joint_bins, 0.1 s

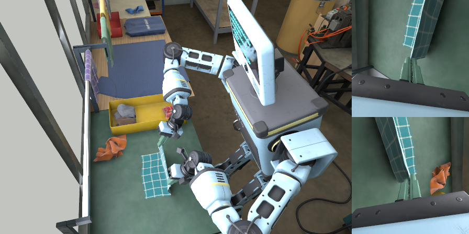R joints 121 32 -113 124 52 -67 12, 475 -85 139, 52 13 -85, 85 1 52, 2. L joints 105 41 -96 128 48 -78 1, 468 118 138, 51 -12 -85, -86 -1 -52, 2. Torso joints 446. Base. Camera 564 574 1086, -16 -64 -75, -97 22 2

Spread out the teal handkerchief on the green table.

124 127 127 130 126 127 131 0 124 127 126 130 125 126 132 5 128 128 128 128
